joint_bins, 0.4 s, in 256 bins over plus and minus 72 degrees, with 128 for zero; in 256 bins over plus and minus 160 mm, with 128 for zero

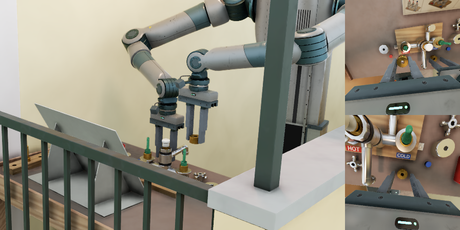R joints 46 58 -82 114 -124 73 -109, 442 -330 40, 0 0 -100, -19 -98 0, 54. L joints 79 -5 -101 78 -99 78 -105, 551 -157 173, -1 -1 -100, -18 -98 1, 39. Torso joints 897. Base. Camera 2035 573 701, -84 -47 -26, -49 87 4

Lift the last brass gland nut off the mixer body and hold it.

135 135 135 149 137 143 150 59 128 128 128 129 127 128 129 52 128 128 128 128
